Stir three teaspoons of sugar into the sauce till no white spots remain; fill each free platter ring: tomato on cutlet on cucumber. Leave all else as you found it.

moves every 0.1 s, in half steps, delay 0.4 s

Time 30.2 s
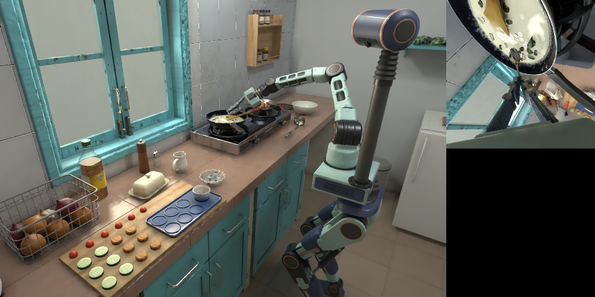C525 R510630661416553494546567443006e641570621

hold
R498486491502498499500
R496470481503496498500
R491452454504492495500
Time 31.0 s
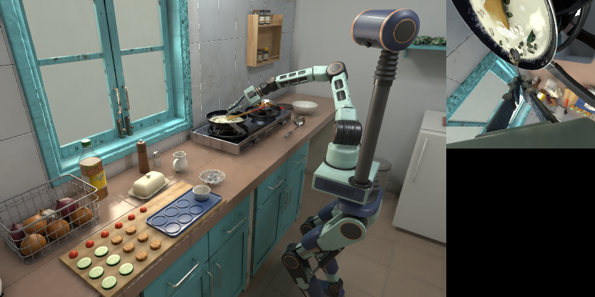C525 R509626659416554493548568444006e641568620

R475504369502488493500
R475510372504488495500
R475518372504488495500
R476526381504490495500
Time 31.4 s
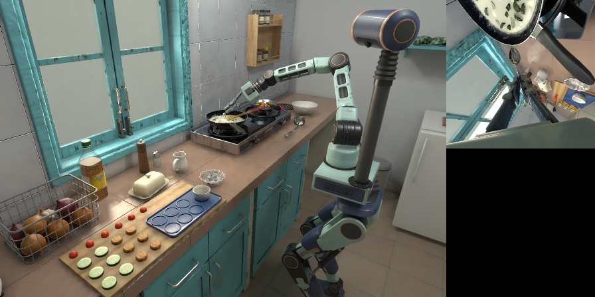C525 R505619635420559488556567452006e639556611

R478532387502490493500
R479540391504492495500
R479546394504492495500
R479550398504492495500
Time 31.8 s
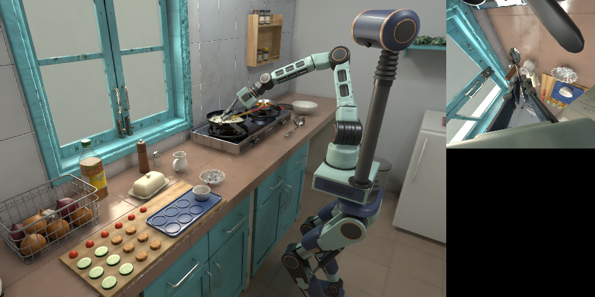C525 R500622607424563483563566459006e634548602

R480554400504492495500
R481558397504492495500
R482556399502494496500
R480556400502494496500
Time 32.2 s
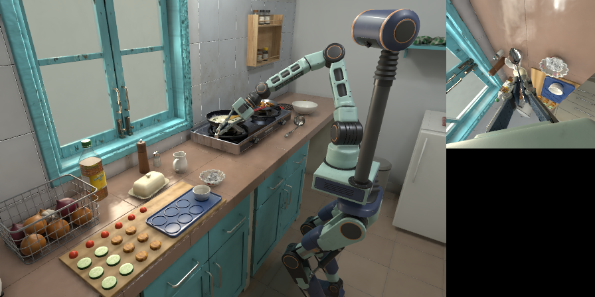C525 R495632583428566481568564465006e625544596

R480554400504492495500
R482554402504492495500
R482548409505494496500
R488534434503496498500
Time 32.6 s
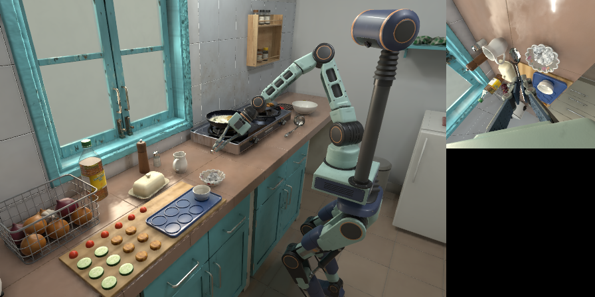C525 R491644560431569478572563470006e610543590

R493522458
R497510480499498498500
hold
hold
